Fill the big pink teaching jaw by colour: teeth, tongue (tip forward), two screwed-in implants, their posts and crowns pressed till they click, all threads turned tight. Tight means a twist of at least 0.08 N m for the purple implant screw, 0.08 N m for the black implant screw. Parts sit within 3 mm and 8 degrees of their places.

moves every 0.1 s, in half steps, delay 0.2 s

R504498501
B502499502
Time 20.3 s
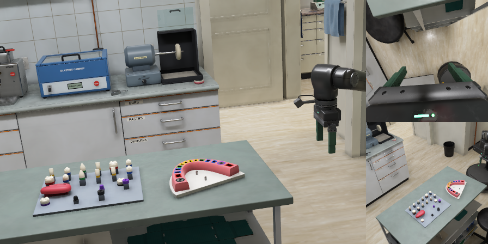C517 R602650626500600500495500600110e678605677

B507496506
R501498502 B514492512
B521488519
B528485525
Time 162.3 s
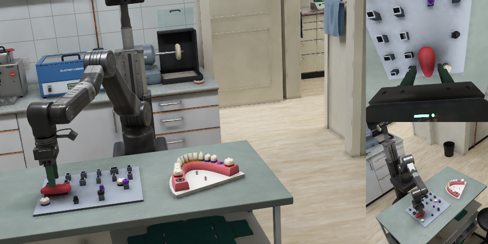C517 R378659616500600500511500401055e413579699

hold
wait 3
R506498502
hold
hold
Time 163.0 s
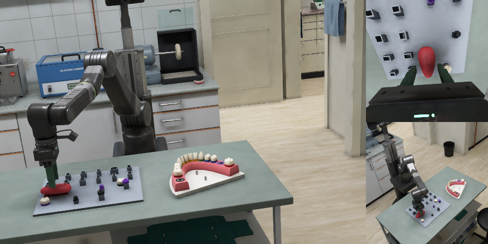C517 R378659616500600500511500401055e413579699

hold
R501510502
R501522502
R502530501
R502532501
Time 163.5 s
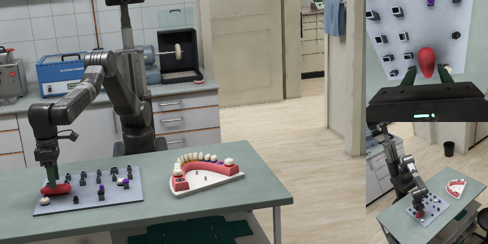C517 R378661616500600500511501401055e413579698

R501528502
R501516502
R501506502
hold
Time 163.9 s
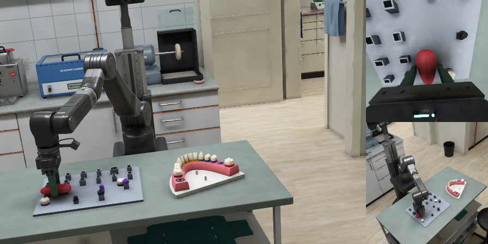C517 R378668616500600500511500401055e413581697

hold
R501498502500500500460
R501498502500500500460
R501498502500500500460
hold
R502498501498500499460
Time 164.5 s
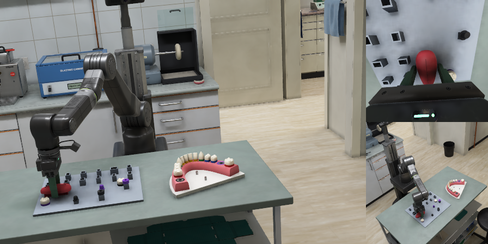C517 R378668616500600501511501401055e413581697

R502498501498500499490
R501494502500500500490
R501480502500502500490
R506462502500504500500
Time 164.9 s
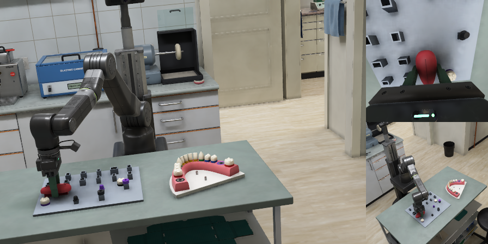C517 R378668616500600500511500401047e413581697

R516438503500512500500
R532422504500518500500
R560426508500524500500
R585442509500528500500
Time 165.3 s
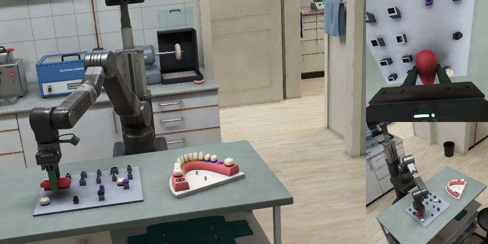C517 R380658616500600500505500400047e415577700

R602466510500528500500
R608486510500528500500
R610496510500530500500
R610498510500530500500
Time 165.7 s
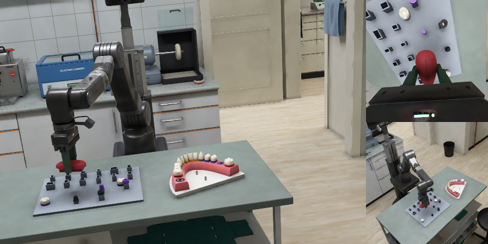C517 R399648617500600500484500401047e425571706

R610498510500528500500
R610498510501528498500
R610498510501530498500
R610498510500530500500
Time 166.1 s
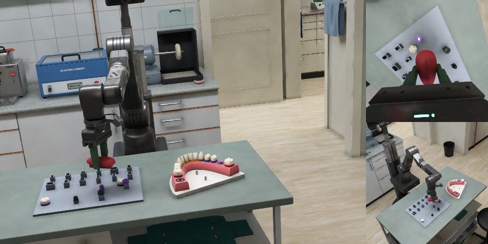C517 R424648619499600500462500407047e436568709

R610498510500528500500
R610498510501528498500
R610498510501530498500
R609498512500530500500
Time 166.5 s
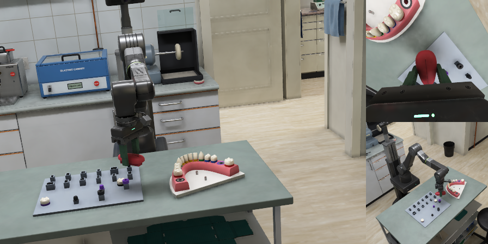C517 R448648621499600500443500418047e446568711

R607498511500528500500
R608498510498528499500
R606500509498530499500
R603500510501528498500
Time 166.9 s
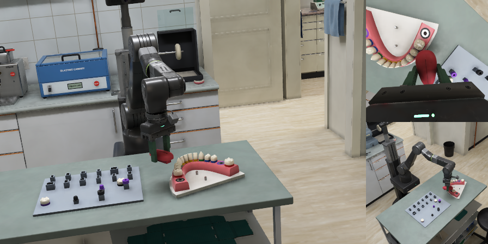C517 R472648623499600500426500433047e457570712

R589502508501524498500
R573508507500520500500
R544522505500512500500
R520540504
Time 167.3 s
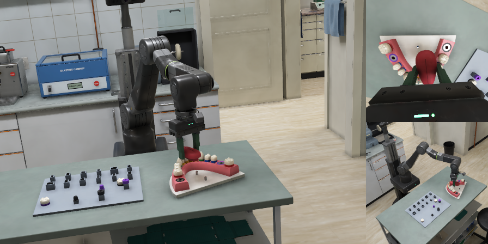C517 R494649624500600500414500449047e467574711

R504546501499502498500
R499544502
R498534501
R498520501
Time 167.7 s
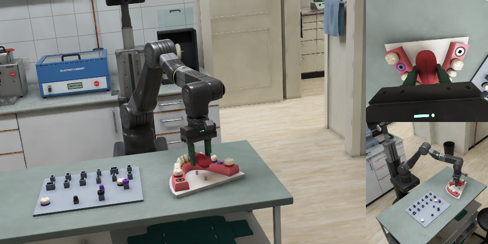C517 R499658625500600500412500453047e469576709

R498508501
hold
hold
hold
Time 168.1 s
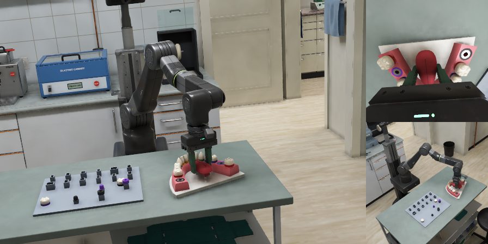C517 R499662625500600500412500453047e469577709

hold
hold
R495496503
hold
R496498501
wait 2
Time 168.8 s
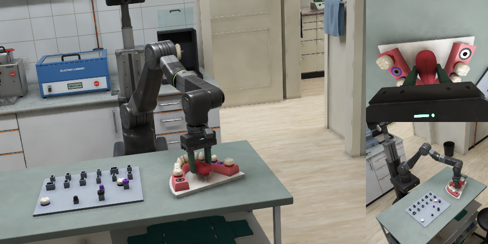C517 R498662625500600500412500453047e469577709

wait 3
R499498502
R499500502
R500504500
R498506501
R498506501
